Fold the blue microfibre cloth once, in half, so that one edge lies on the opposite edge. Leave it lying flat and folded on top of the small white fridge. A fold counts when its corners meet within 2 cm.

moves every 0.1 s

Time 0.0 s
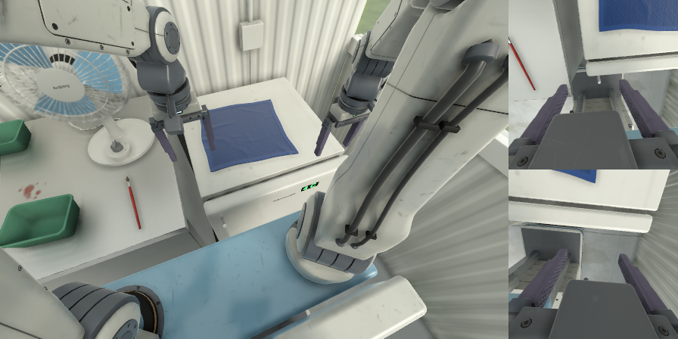C556 R554610342500600500593500536080e536500287 L465596327500600500593500536080e451502262

R500500500500500500490 L500500500500500500492
R496503506 L501504505
R489507515501501500474 L503510514501501500484
R481515528502503501500 L506522526501502500500
R472524540502504501483 L508534537502504501483
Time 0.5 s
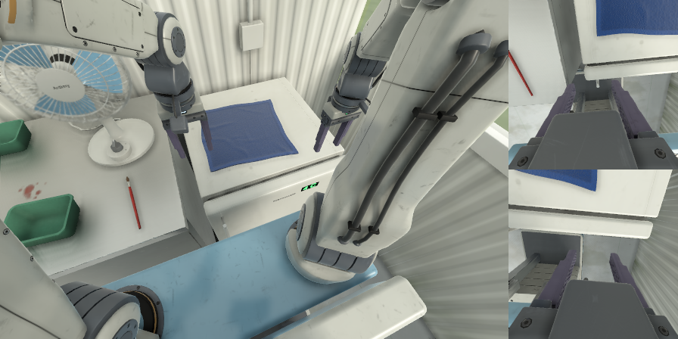C556 R551612347500600501594500534038e537501290 L466600332500600501594500535042e451503266

R468532546503505501500 L509545544502504501500
R467538548503505501492 L509553545503505501488
R469542545503505501500 L508559542503505501500
R472545540503505501500 L508563537504505501500
R476546533503504501500 L507565531504505501500
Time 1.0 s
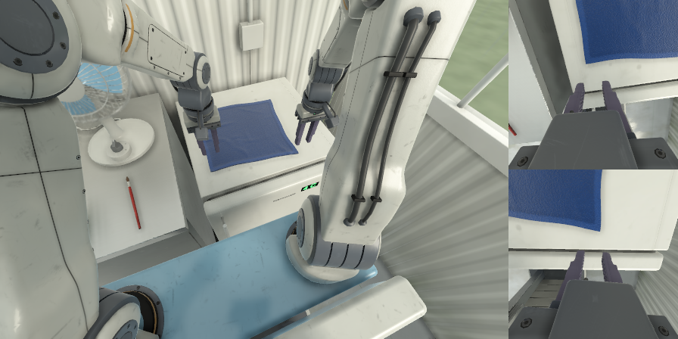C556 R539627364499600504596500528027e536507311 L469621348498600504596500529027e456512286

R481546526503504501500 L505566524503505500500
R487542518 L503559517503504500500
R492535511 L502550511
R496525506 L501534506
L501520502
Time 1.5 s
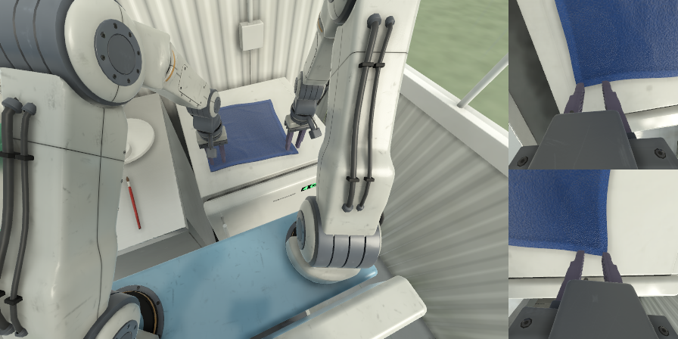C556 R535641370498600506597500525027e534516326 L470640354498600507597500525027e460524300

hold
hold
hold
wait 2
R498503500 L498503500
R496508500 L496509501
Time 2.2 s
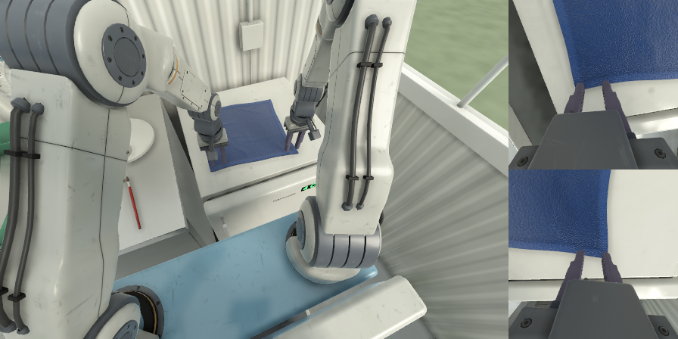C556 R535643370498600507597500525027e534517327 L471643354499600507597500525027e460525301

R496513500 L496515501499499501500
R497516500 L497517501
R499515500 L499516500
R499512500 L499513500500500500500
R499508500 L500511499
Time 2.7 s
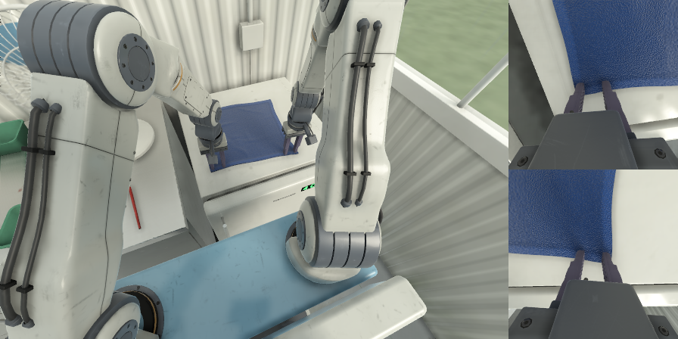C556 R534648370498600507597500525027e534520331 L469648354498600506597501526027e460528304

L500508499
L500506499
R500503500 L500505499
L500504499
R500503500500500501497 L500503499500500500497
R499502500
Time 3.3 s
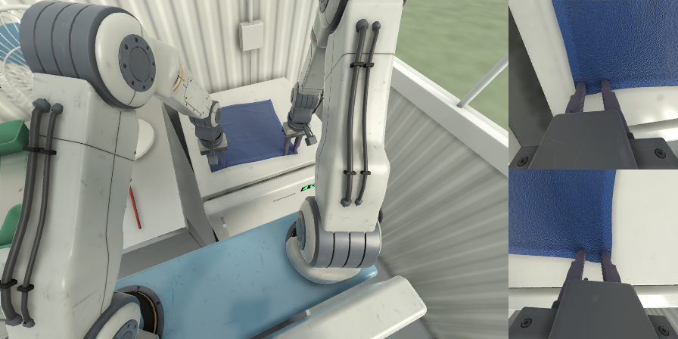C556 R533648370498600507597500525024e534520331 L469648354498600507597500526024e460528304

R498502499500500500497 L501503500500500500497
R497502499 L502503500
R497502499500500500497 L503503500499500500497
R497502499 L503503500
R497503499499500500497 L503503500500500500497
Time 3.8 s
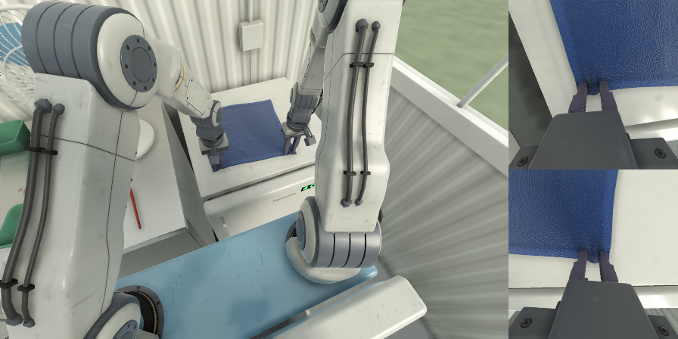C556 R533648370498600507597500525016e533520331 L470648355498600507597500526016e461529304

R496503498 L503503500
R496502498499500500497 L503503500500500500497
R496502498 L504503501
R497503498500500500497 L503503501499500500497
R497503499 L503503500
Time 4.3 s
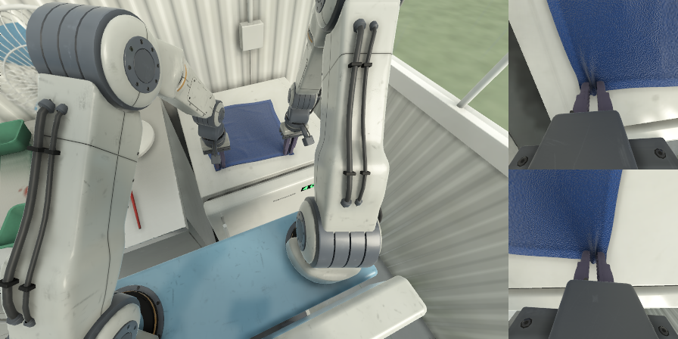C556 R531648370498600507597500525010e533520331 L471648355498600507597500526010e461529305

R498503499500500500497 L502503500500500500497
hold
R499503499500500500497 L500503499500500500497
hold
hold
R500501500 L500501500
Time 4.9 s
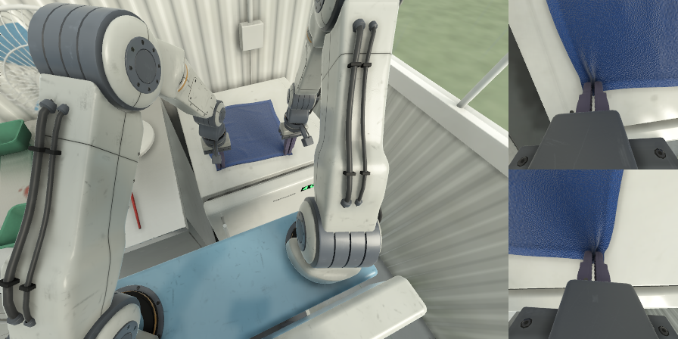C556 R531648370499600507597500525004e532520331 L472648355498600507597500526004e462529305

R499493502499501501500 L499493502501499500500
R498483506499502501507 L498483506502498500507
R496469514500504501500 L495469513504496500500
R494458522501505501500 L493458521506495500500
R491457529501506501500 L490457530507494500500
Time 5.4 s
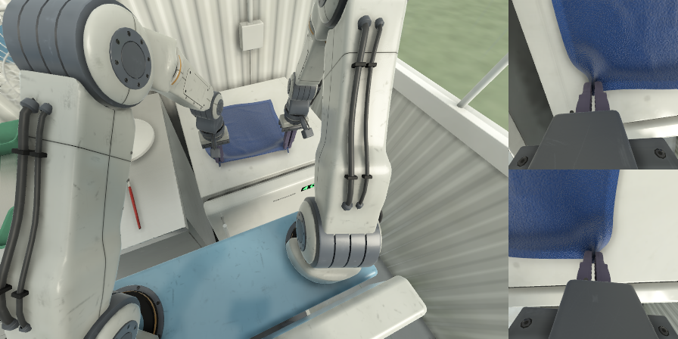C556 R530641373498600507598501522004e532517327 L471641358498599510596499528004e460525301

R490461533501506501500 L489462534506493500500
R492474526 L491474527505495500500
R495485516
R498494507 L498494507
hold
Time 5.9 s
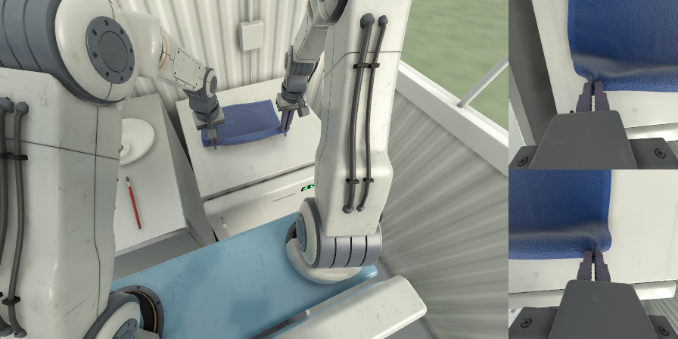C556 R527631382497600508599501517004e531515325 L468631367497599516594497534004e458523300

hold
hold
R497495510501503500500 L496495510502498500500
R493491521501505500500 L493491522504496500500
R489492536502507501500 L488492537506494501500
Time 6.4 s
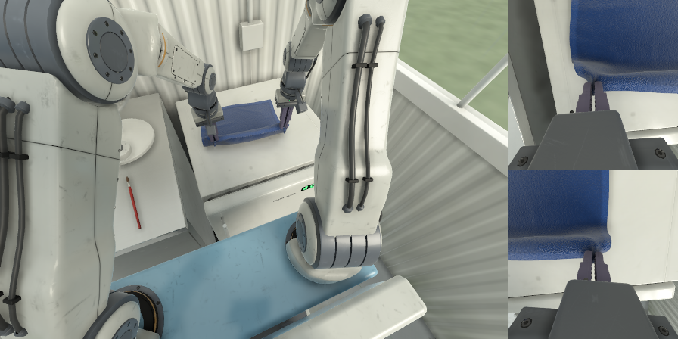C556 R526629386497600509599501514004e531516326 L467629371497598518593496536004e458524300

R485497547502508501500 L485497548507493501500
R484504554502508501500 L483504554507492501500
R483510556502508501500 L482510557508492500500
R483515556502508501500 L482516557509492500500
R483519555502508501500 L482520556509492500500
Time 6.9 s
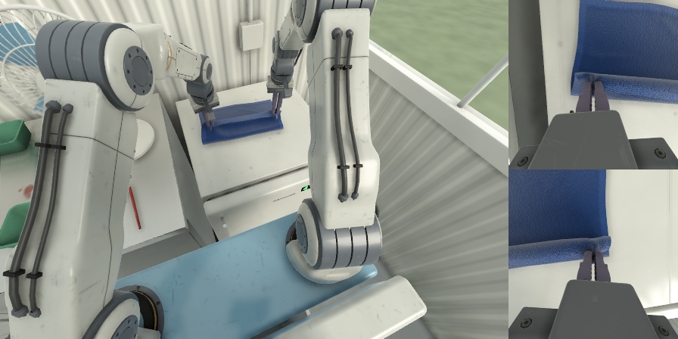C556 R520631406497599511600503504004e528526337 L461632392494596527589493545004e456534309

R483522553502508501500 L483522554509492501500
R485523549502507501500 L484522550508493501500
R488520542502506501500 L487520542507494501500
R490516533502505501500 L489517533505495500500
R494510521 L493511521
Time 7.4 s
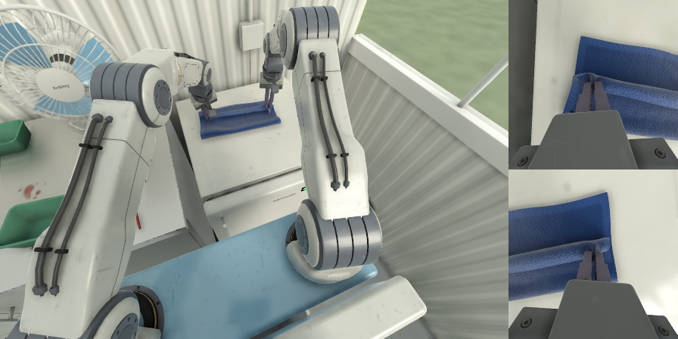C556 R515639423497599513600504495004e525543349 L455640409491593535585489551004e454550319

L496506511502498500500
R499502504 L498502504
hold
hold
hold
R500502502 L498502506
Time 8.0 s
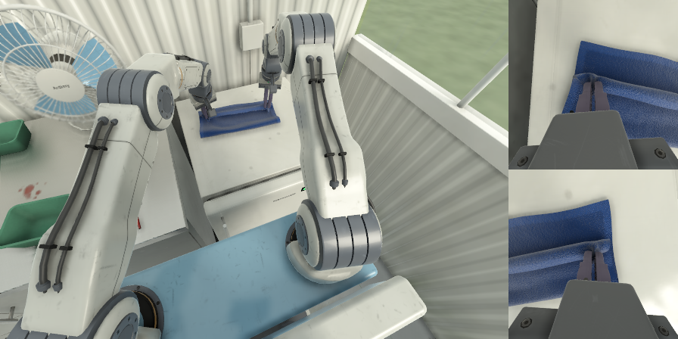C556 R514640425497599514600504494004e524546350 L455641411490593536585489552004e454554320

R499505504 L497504511
R499508506 L496507515
R499510505500500500512 L496509514500500500512
R501508504 L495506509
R503504503500500500518 L495503504500500500512
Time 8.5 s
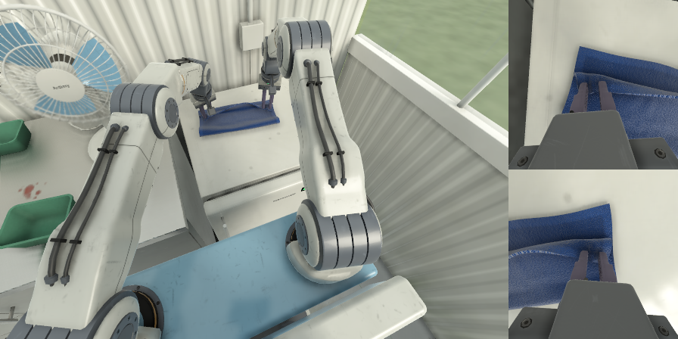C556 R514643427497599514600504494027e524549351 L453643415490593536585489552027e453561323

R505499502 L494498501
R507495502500500500504 L493495499500500500504
R507486502 L493487499
R506477501500500500505 L494478498501500500505
R505468497 L497468494
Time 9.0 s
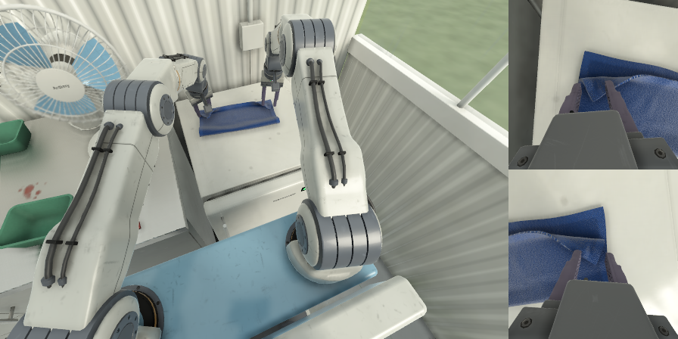C556 R516639427497599514600504494037e525548351 L451639415490593536585489552037e452559322

R506462490500500500506 L500461489500500500506
R509459479 L503458478
R512459469500500500506 L506459466500500500507
R515463459 L507464456
R517468453 L508469449
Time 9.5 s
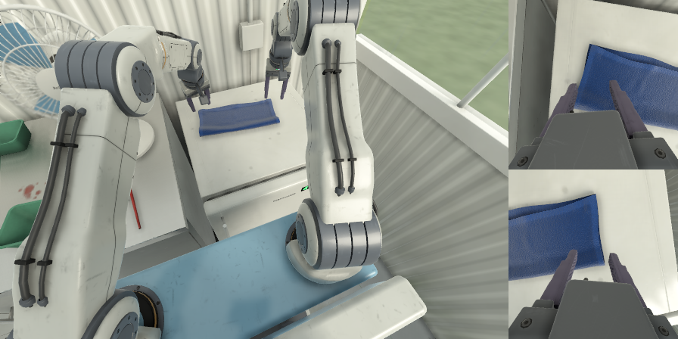C556 R521624418496599514600504494049e527534343 L452624405490593537585488552050e452541314

R519474449 L508475445
R520479447 L509479444
R518483451 L509483449499500500500
R515487459 L507488457
R510492473 L504493471
